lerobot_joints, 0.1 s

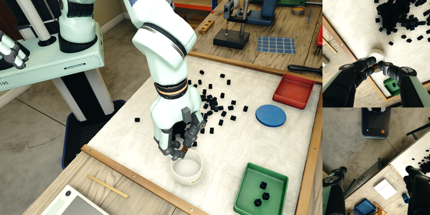R joints -32 33 8 80 -49 97 -75, 531 38 325, 0 0 -100, 0 100 0, 152, tips 0 -92 177, 15 90 178, -15 90 178. L joints 22 53 19 50 -62 87 -100, 753 460 115, 8 2 -100, -31 95 0, 5, tips 0 15 176, 15 -9 177, -15 -16 178. Torso joints 525. Camera 1040 403 568, -69 6 -72, 22 97 -13
{"right_j1.pos": -32.3, "right_j2.pos": 33.1, "right_j3.pos": 7.6, "right_j4.pos": 80.3, "right_j5.pos": -49.1, "right_j6.pos": 96.6, "right_j7.pos": -74.5, "right_grip.pos": 100, "right_thumb_x.pos": 0.0, "right_thumb_y.pos": -91.8, "right_thumb_z.pos": 176.7, "right_index_x.pos": 15.2, "right_index_y.pos": 90.1, "right_index_z.pos": 178.2, "right_middle_x.pos": -15.2, "right_middle_y.pos": 90.1, "right_middle_z.pos": 178.2, "left_j1.pos": 22.3, "left_j2.pos": 53.0, "left_j3.pos": 18.7, "left_j4.pos": 49.7, "left_j5.pos": -61.8, "left_j6.pos": 86.5, "left_j7.pos": -100.4, "left_grip.pos": 3, "left_thumb_x.pos": 0.0, "left_thumb_y.pos": 14.7, "left_thumb_z.pos": 176.3, "left_index_x.pos": 15.2, "left_index_y.pos": -9.3, "left_index_z.pos": 177.2, "left_middle_x.pos": -15.2, "left_middle_y.pos": -16.4, "left_middle_z.pos": 178.1, "t1.pos": 524.5}

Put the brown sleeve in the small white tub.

{"right_j1.pos": -32.3, "right_j2.pos": 33.1, "right_j3.pos": 7.6, "right_j4.pos": 80.2, "right_j5.pos": -49.1, "right_j6.pos": 96.7, "right_j7.pos": -74.5, "right_grip.pos": 100, "right_thumb_x.pos": 0.0, "right_thumb_y.pos": -91.7, "right_thumb_z.pos": 176.7, "right_index_x.pos": 15.2, "right_index_y.pos": 90.1, "right_index_z.pos": 178.2, "right_middle_x.pos": -15.2, "right_middle_y.pos": 90.1, "right_middle_z.pos": 178.2, "left_j1.pos": 22.1, "left_j2.pos": 53.6, "left_j3.pos": 18.6, "left_j4.pos": 48.6, "left_j5.pos": -61.9, "left_j6.pos": 86.8, "left_j7.pos": -100.8, "left_grip.pos": 0, "left_thumb_x.pos": 0.0, "left_thumb_y.pos": 11.9, "left_thumb_z.pos": 175.6, "left_index_x.pos": 15.2, "left_index_y.pos": -9.8, "left_index_z.pos": 177.1, "left_middle_x.pos": -15.2, "left_middle_y.pos": -12.4, "left_middle_z.pos": 176.9, "t1.pos": 524.4}
